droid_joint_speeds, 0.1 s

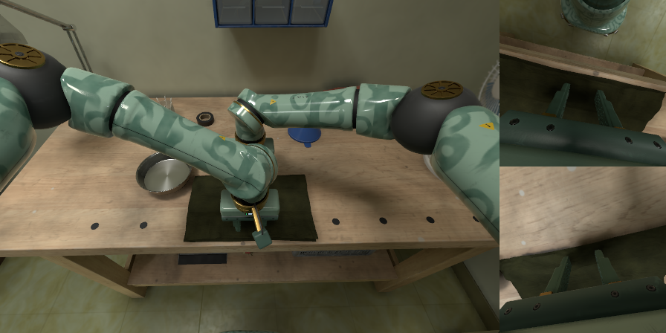R joints 92 5 -107 71 -113 86 41, 503 -2 913, -1 0 -100, 1 -100 0, 42. L joints 101 8 -117 108 106 -75 122, 358 0 913, 2 0 -100, -2 100 0, 44. Torso joints 359. Base. Head 0 50. Camera 136 0 1391, 64 0 -77, 0 -100 0

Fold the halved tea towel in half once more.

[-0.08, -0.05, -0.02, -0.11, -0.02, -0.06, -0.02, 0.61, -0.10, 0.01, -0.03, -0.07, -0.06, 0.05, -0.05, 0.60, 0.000, 0.000, 0.000, 0.00, 0.00, 0.00]
